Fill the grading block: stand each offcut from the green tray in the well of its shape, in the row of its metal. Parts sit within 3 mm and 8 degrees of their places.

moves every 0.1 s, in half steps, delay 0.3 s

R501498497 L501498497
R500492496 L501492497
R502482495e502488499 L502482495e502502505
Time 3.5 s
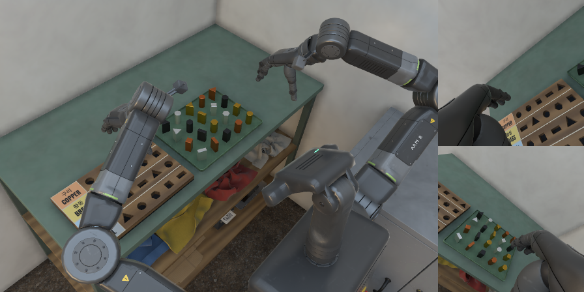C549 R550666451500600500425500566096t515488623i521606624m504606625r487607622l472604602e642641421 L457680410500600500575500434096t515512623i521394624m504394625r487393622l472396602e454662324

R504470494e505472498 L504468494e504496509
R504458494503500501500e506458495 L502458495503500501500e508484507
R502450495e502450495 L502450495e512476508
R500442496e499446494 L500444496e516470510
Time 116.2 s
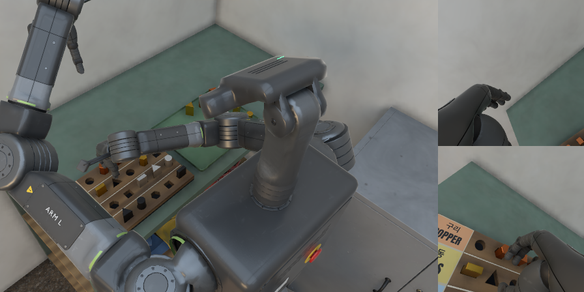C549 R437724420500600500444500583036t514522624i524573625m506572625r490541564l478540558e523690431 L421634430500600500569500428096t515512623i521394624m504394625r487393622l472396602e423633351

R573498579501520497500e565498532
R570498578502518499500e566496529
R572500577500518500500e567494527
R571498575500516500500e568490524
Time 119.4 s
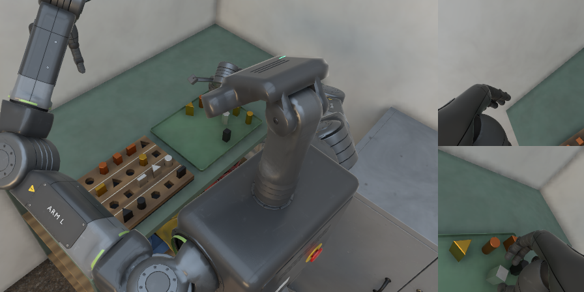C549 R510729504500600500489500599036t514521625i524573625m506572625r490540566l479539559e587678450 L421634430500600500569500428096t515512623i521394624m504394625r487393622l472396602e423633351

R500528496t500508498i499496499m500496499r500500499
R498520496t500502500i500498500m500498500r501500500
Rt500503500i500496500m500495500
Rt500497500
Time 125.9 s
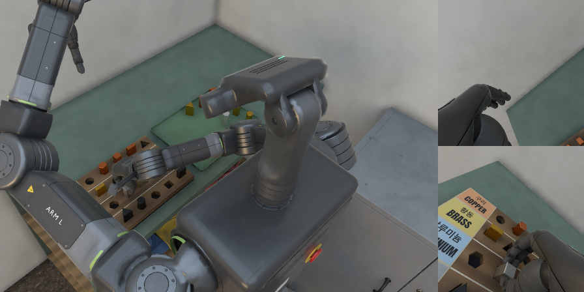C549 R447734409500600500427500568016t515532624i524563625m506563625r490543556l478542551e534697431 L421634430500600500569500428096t515512623i521394624m504394625r487393622l472396602e423633351

R502490499t500498500i500503500m500503500
R501478497t500491500i500508500m500508500r500498504l501498502
R501464502t501491500r500499503l500499502e492484512
R504456523r500498507l500498505e499476522
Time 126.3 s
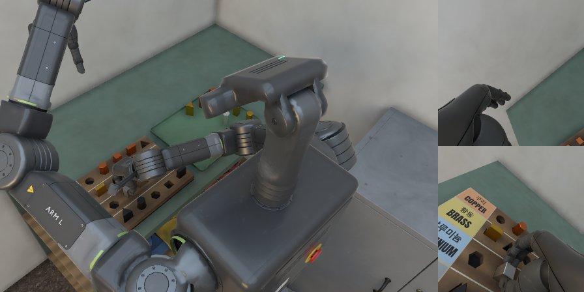C549 R447734409500600500427500568021t514530625i524566626m506566626r490543556l478542551e533697432 L421634430500600500569500428096t515512623i521394624m504394625r487393622l472396602e423633351

R507456549i500502500r500499505
R511468578r500500504
R514486599t500499500r500500502l501500502
R519496610r500500502
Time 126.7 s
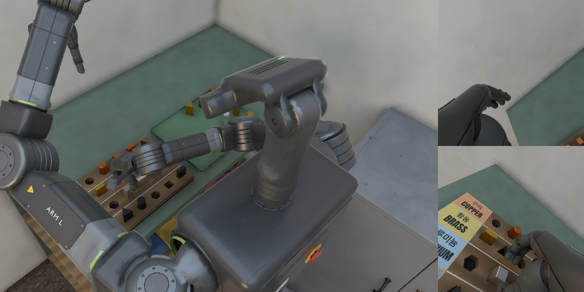C549 R447728410500600500427500568037t515521625i524573626m506573626r490541560l478540554e533694434 L421634430500600500569500428096t515512623i521394624m504394625r487393622l472396602e423633351

R522496611l500500502
R525498607r500500502l500500502e551474534
R528498606
R533498606500498500500
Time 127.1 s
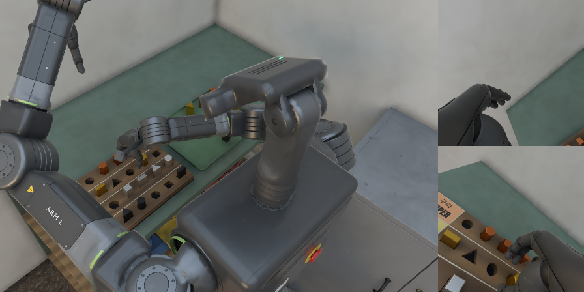C549 R450724433500600500427500568038t515520624i524573626m506573626r490541565l479539558e544689443 L421634430500600500569500428096t515512623i521394624m504394625r487393622l472396602e423633351

R537496602
R544496601
R549498599
R554498594
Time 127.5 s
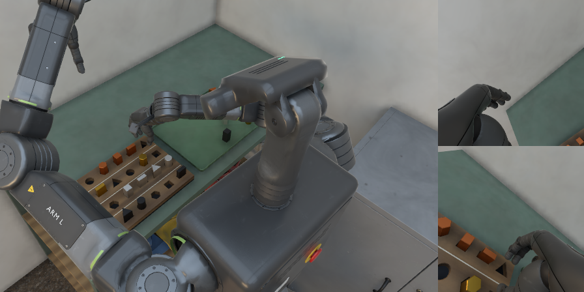C549 R456724456500600500426500567039t515520624i524573626m506573626r490541566l478539559e554684449 L421634430500600500569500428096t515512623i521394624m504394625r487393622l472396602e423633351

R559498592e550476513
R566498587e549476511
R570498587e550478508
R574498581
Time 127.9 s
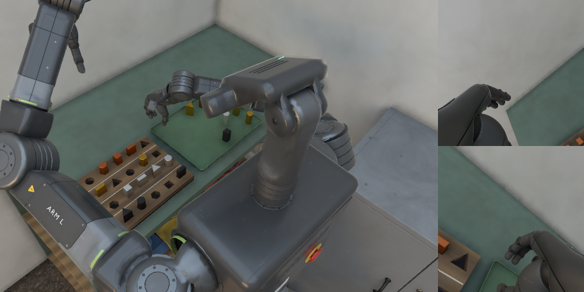C549 R465724475500600500426500567039t515520624i524573626m506573626r490541566l478539559e562681451 L421634430500600500569500428096t515512623i521394624m504394625r487393622l472396602e423633351

R575496578
R579502576
R577508573
R566512558
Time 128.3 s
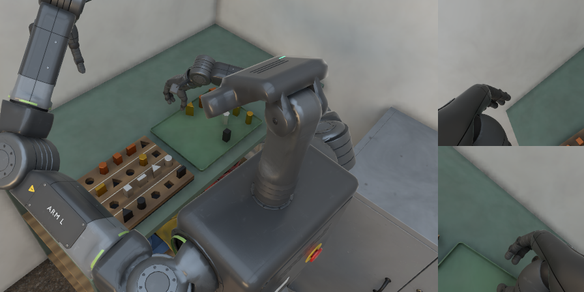C549 R479724494500600500426500567039t515520624i524573626m506573626r490541566l478539559e572676453 L421634430500600500569500428096t515512623i521394624m504394625r487393622l472396602e423633351

R550516543
R531516525
R517514514
R508506503
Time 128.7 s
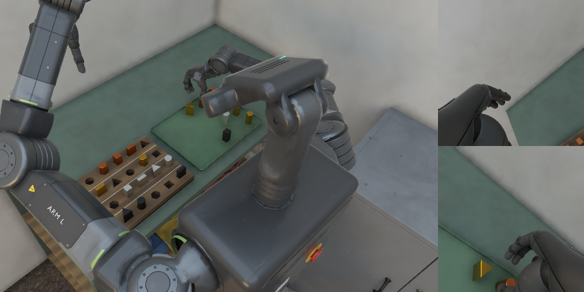C549 R496727511500600500426500567039t515520624i524573626m506573626r490541566l478539559e581674453 L421634430500600500569500428096t515512623i521394624m504394625r487393622l472396602e423633351

R502500499
hold
hold
hold
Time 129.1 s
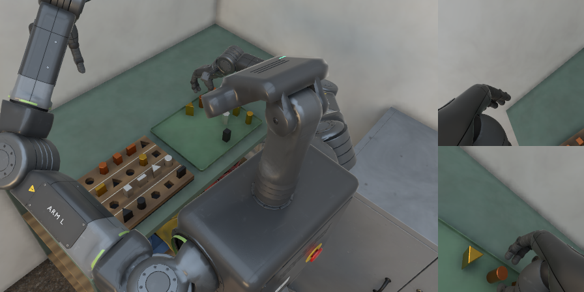C549 R499729514500600500426500567039t515520624i524573626m506573626r490541566l478539559e581675453 L421634430500600500569500428096t515512623i521394624m504394625r487393622l472396602e423633351

hold
R498496495
hold
R498496495
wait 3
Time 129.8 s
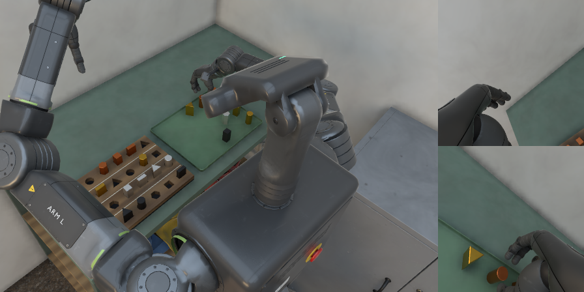C549 R499729514500600500426500567039t515520624i524573626m506573626r490541566l478539559e581675453 L421634430500600500569500428096t515512623i521394624m504394625r487393622l472396602e423633351

R501512497t500506500i500494500m500494500
R501528497t500512500i500488500m500488500
R500530496t500505499i500498499m500498499r500499499
R498520496t501513497i499494498m500494497r500500497l501500498
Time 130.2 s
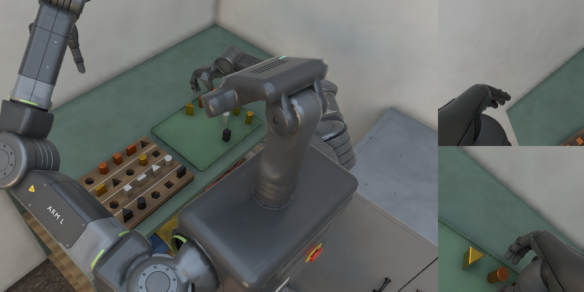C549 R499730514500600500426500567036t515521625i524572626m506572626r490541566l478539559e581675452 L421634430500600500569500428096t515512623i521394624m504394625r487393622l472396602e423633351

R499508498t500503500i500496500m500496500r500499500l501500500
Rt500496501i500497501m500497501r500500501
Rt500502500i500501500m499500500r500500501
Rt501514495i499498498m500497497r500501498l500500498
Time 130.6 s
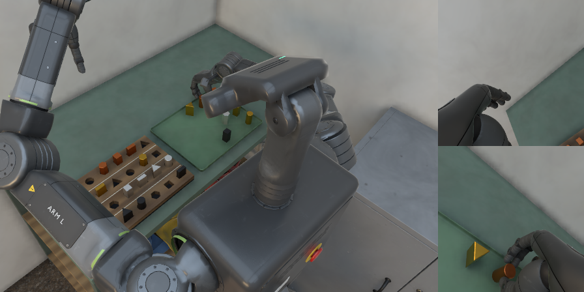C549 R499735514500600500426500567019t516531624i523564625m506565625r490540565l479539558e580677452 L421634430500600500569500428096t515512623i521394624m504394625r487393622l472396602e423633351

Rt502522492i499492497m500492496r500500497
Rt502520493i499490497m500490496r500500497l500500497
R500492496t501519493i498488496m499488495r500500497
R500486496t501519493r500500497l501501498
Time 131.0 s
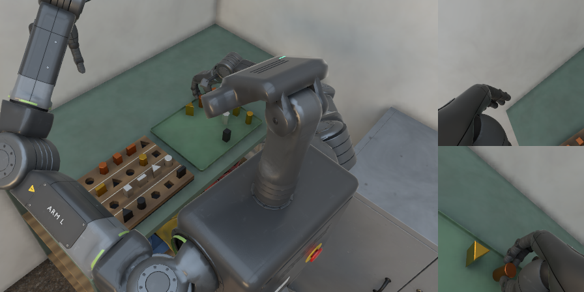C549 R499736514500600500426500567017t516533623i523565625m506565624r490541565l479539558e580677452 L421634430500600500569500428096t515512623i521394624m504394625r487393622l472396602e423633351

R499470498t501520493m500488496r500500497l501501498
R499454498i499489497r500500497l500501498
R495432489500494500500e510470508
R491422475500488500500r500501497l500500498
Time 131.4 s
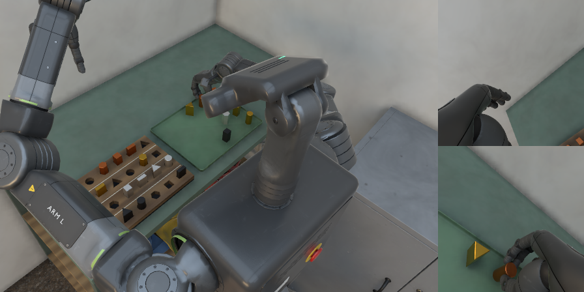C549 R499734513500600500426500567016t516533623i523563624m505564624r490540561l479540555e580677452 L421634430500600500569500428096t515512623i521394624m504394625r487393622l472396602e423633351

R481432447500484500500
R468456416500482500500
R460478397500484500500t501519493i498491497m499490495r499501499l500501499
R454490394500486500500
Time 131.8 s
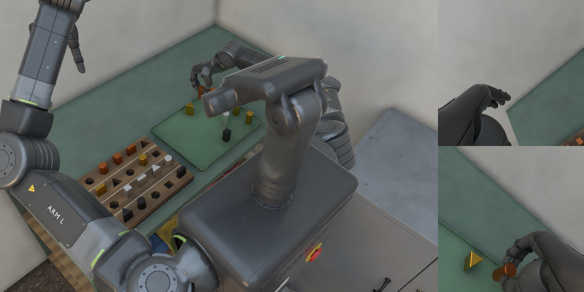C549 R498721510500600500422500563016t516533623i524563625m506564625r490541558l479541553e583672453 L421634430500600500569500428096t515512623i521394624m504394625r487393622l472396602e423633351

R453496396500488500500t501518494i498492497m500490496r499501499l500501499
R450498395498488501500
R447498397498490501500
R444496400500490500500e460514503
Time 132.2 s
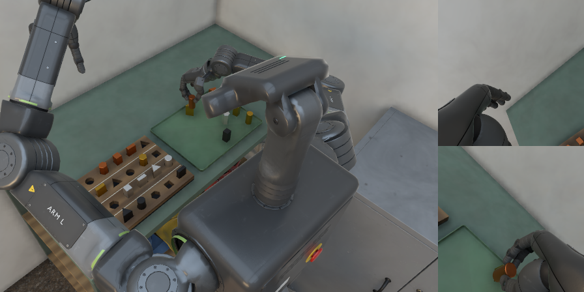C549 R489717490500600501416500554015t516533623i524563625m505563625r490542556l478542551e585672453 L421634430500600500569500428096t515512623i521394624m504394625r487393622l472396602e422633351

R437496404500492500500e448516502
R433496405500492500500e436520500
R429496411500492500500
R425496413500494500500
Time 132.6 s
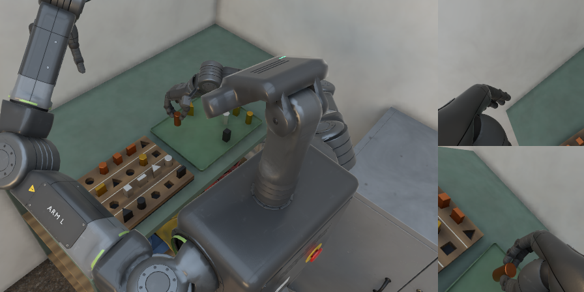C549 R476717466500600500412500547016t516533624i524563624m506564625r490542556l478542551e577676453 L421634430500600500569500428096t515512623i521394624m504394625r487393622l472396602e423633351

R420494420500496500500
R416498422500496500500
R412496426500496500500
R410496431500496500500e403504474
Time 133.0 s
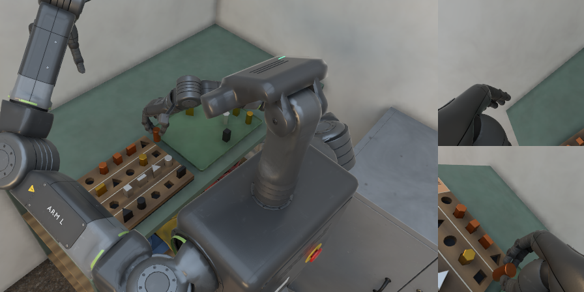C549 R461717448500600500410500543016t516533624i524563624m506564625r490542556l478542551e560681451 L421634430500600500569500428096t515512623i521394624m504394625r487393622l472396602e423633351

R408496437500496500500e403498469
R407496439501496502500e404496462
R406498442e405494455
R406500444501498502500
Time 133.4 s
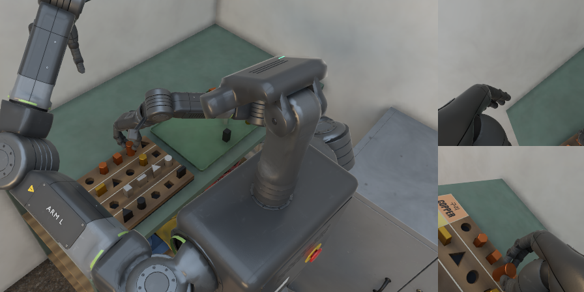C549 R441717433501600500408501540016t516533624i524563624m506564625r490542556l478542551e539683445 L421634430500600500569500428096t515512623i521394624m504394625r487393622l472396602e423633351

R422504454500498500500
R437504463
R461504478501498502500
R479506488
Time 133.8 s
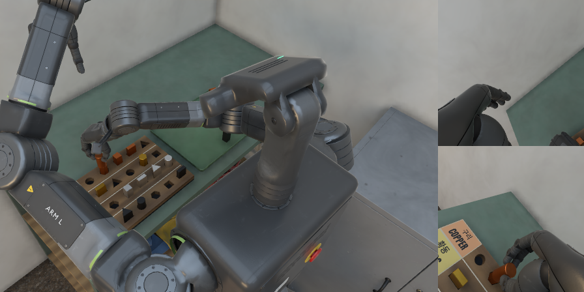C549 R422718422501600500408501539016t516533624i524563624m506564625r490542556l478542551e520681435 L421634430500600500569500428096t515512623i521394624m504394625r487393622l472396602e423633351

R491502495
hold
hold
hold
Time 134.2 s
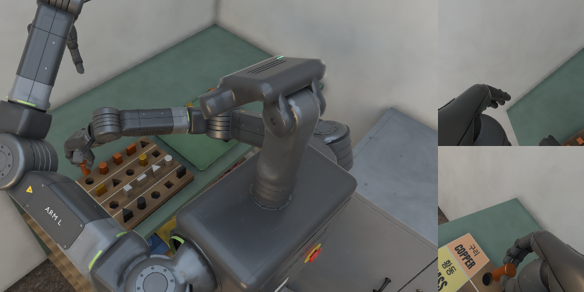C549 R416720418500600500407500538016t516533624i524563624m506564625r490542556l478542551e515681430 L421634430500600500569500428096t515512623i521394624m504394625r487393622l472396602e423633351

hold
R504498500
R505498502
R505498502
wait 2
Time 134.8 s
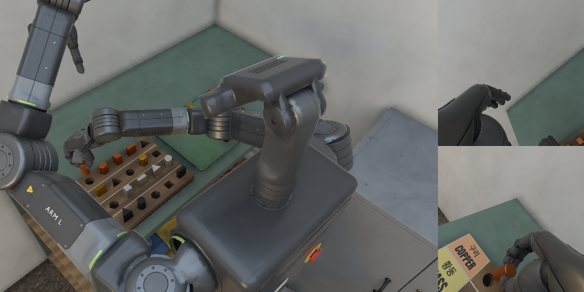C549 R416720418500600500407500538016t516533624i524563624m506564625r490542556l478542551e515681430 L421634430500600500569500428096t515512623i521394624m504394625r487393622l472396602e423633351

R504516498
R505534496
R505540496
R504534498
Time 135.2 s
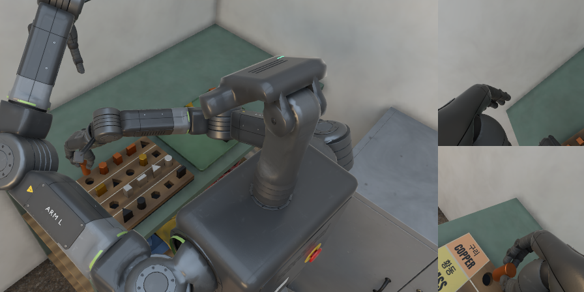C549 R416720419500600500407500538016t516533624i524563624m506564625r490542556l478542551e515681430 L421634430500600500569500428096t515512623i521394624m504394625r487393622l472396602e423633351

R502530499
R502522499
R502518499
R504516498
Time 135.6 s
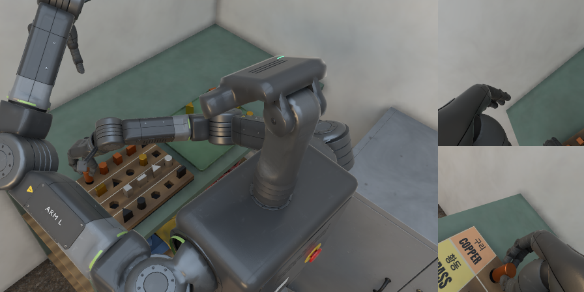C549 R417729418500600500407500538016t516533624i524563624m506564625r490542556l478542551e516685429 L421634430500600500569500428096t515512623i521394624m504394625r487393622l472396602e423633351

R502510499
R502502499
hold
hold
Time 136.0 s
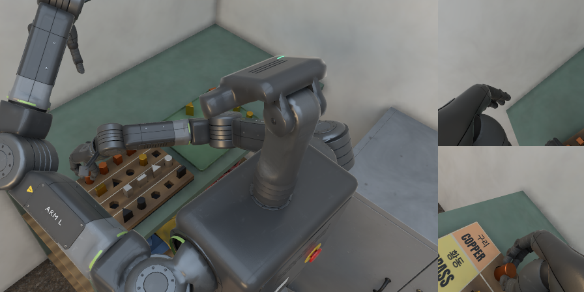C549 R416734418500600500407500538016t516533624i524563624m506564625r490542556l478542551e517687427 L421634430500600500569500428096t515512623i521394624m504394625r487393622l472396602e423633351

hold
R502500499t500509497i499496499m500494498
Rt500500499i500499500m500499500
Rt500499500i500501500m500501500
R502496499t500499500i500502500m500502500
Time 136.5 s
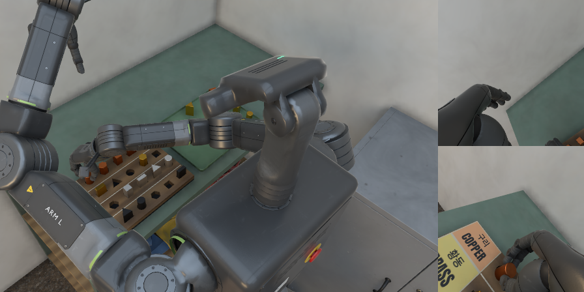C549 R416734418500600500407500538016t516533624i524563624m506564625r490542556l478542551e517687427 L421634430500600500569500428096t515512623i521394624m504394625r487393622l472396602e423633351

R502494499t500499500i500503500m500502500
R503490501t500498500i500503500m500503500e499490507
R504478498t500491500i500507500m500507500r500500503l501498502
R505464502500498500500r500499504l501498503
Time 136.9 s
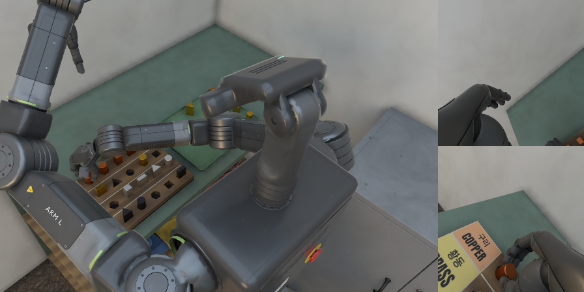C549 R416734418500600500407500538021t516530624i524565625m506566625r490542556l478542551e517687427 L421634430500600500569500428096t515512623i521394624m504394625r487393622l472396602e423633351

R518454516500488500500t499494501r500498508l501498506
R536454536500478500500i500502501
R558468559500468500500
R573486574500462500500r500500502l500500502
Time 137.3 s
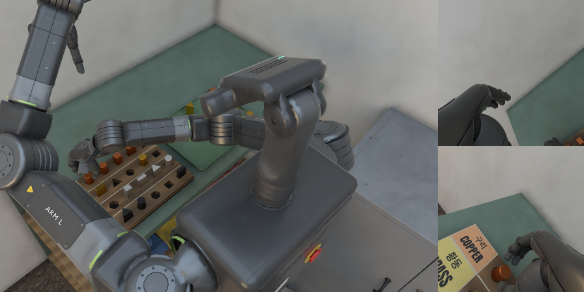C549 R417729419500600500407500536035t516522624i524572625m506572625r490541559l479540554e517685429 L421634430500600500569500428096t515512623i521394624m504394625r487393622l472396602e423633351

R582496579500460500500r500500502l500500502
R586498578498460501500
R586498573498460501500
R587498570500460500500
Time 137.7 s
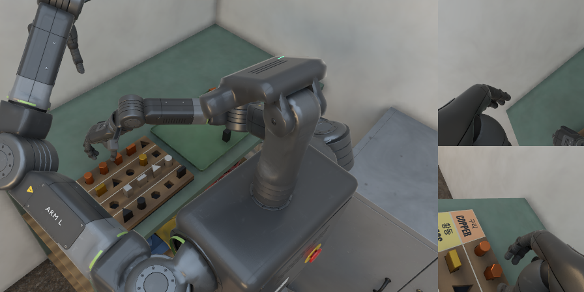C549 R431724434500600501400500509037t515521625i524573626m506573625r490540565l479539559e533682443 L421634430500600500569500428096t515512623i521394624m504394625r487393622l472396602e423633351

R591498566501460497500e570480528
R594498563499458498500
R598496557500458500500
R599498549500460500500
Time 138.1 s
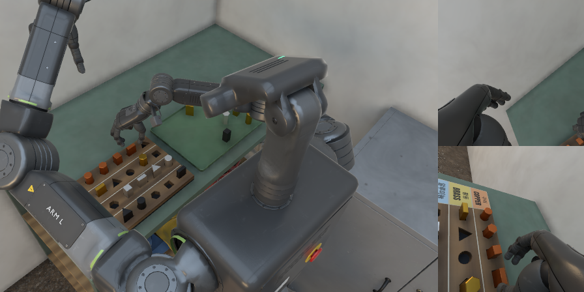C549 R450724450500600500402500480037t515521625i524573626m506573625r490540566l479539559e550679450 L421634430500600500569500428096t515512623i521394624m504394625r487393622l472396602e423633351

R603498543500462500500
R604498536499464498500
R609500532499466498500
R606500526500470500500
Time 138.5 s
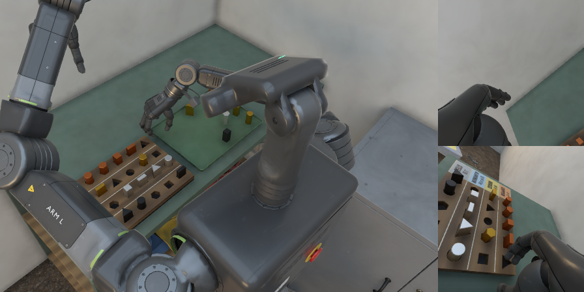C549 R471724461499600500412499453037t515521625i524573626m506573625r490540566l479539559e565677453 L421634430500600500569500428096t515512623i521394624m504394625r487393622l472396602e423633351

R609498523502474499500
R611498518501476497500e568478495
R610502514499478498500e566474494
R609508512499482498500e565480488
